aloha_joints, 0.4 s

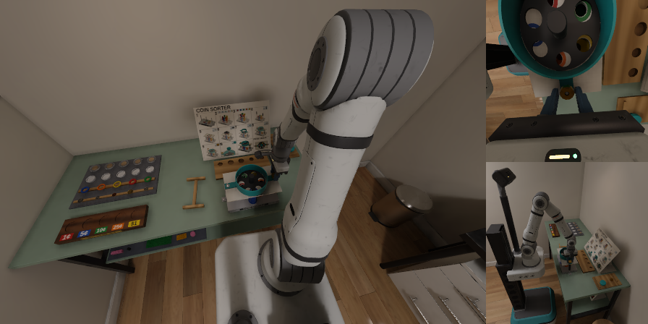R joints 11 14 137 1 29 76, 398 -62 143, 0 1 -100, 100 5 0, 33. Torso joints 522. Base. Camera -1 139 748, 63 -9 -77, -14 -99 0
[0.185, 0.240, 2.393, 0.015, 0.512, 1.322, 0.30, 0.522, 0.000, 0.000, 0.000]

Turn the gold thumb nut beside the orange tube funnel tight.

[0.183, 0.240, 2.395, 0.009, 0.510, 0.425, 0.30, 0.522, 0.000, 0.000, 0.000]
